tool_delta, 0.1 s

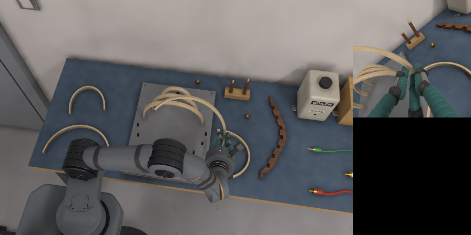R 171 1242 582, 19 51 84, 98 -11 -15, 14. Base. Camera 1400, 0 88 47, 100 0 0

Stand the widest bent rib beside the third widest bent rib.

R515480507498513486487
